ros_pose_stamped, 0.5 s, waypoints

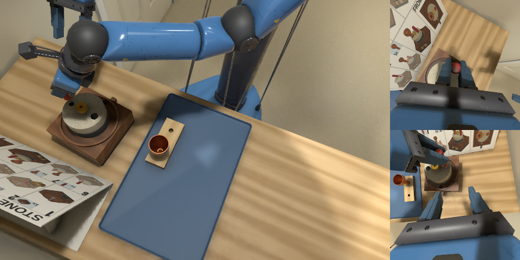R 450 -277 245, 54 14 -83, 26 -97 0, 60. L 563 -221 207, 26 -50 -83, -88 -47 0, 21. Base. Camera 703 234 805, -36 -19 -91, -56 82 5
right_pose: {position: {x: 0.4501, y: -0.2766, z: 0.2449}, orientation: {x: -0.948, y: -0.123, z: -0.291, w: 0.037}}
right_gripper: {position: 0.0604}
left_pose: {position: {x: 0.5630, y: -0.2211, z: 0.2067}, orientation: {x: 0.819, y: -0.493, z: 0.250, w: 0.153}}
left_gripper: {position: 0.0206}
base: {forward: 0.0000, left: 0.0000, turn_left: 0.000}

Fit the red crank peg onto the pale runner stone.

right_pose: {position: {x: 0.4495, y: -0.2763, z: 0.2453}, orientation: {x: -0.948, y: -0.123, z: -0.292, w: 0.037}}
left_pose: {position: {x: 0.5655, y: -0.2189, z: 0.2045}, orientation: {x: 0.817, y: -0.496, z: 0.250, w: 0.153}}
left_gripper: {position: 0.0005}
base: {forward: 0.0000, left: 0.0001, turn_left: 0.000}
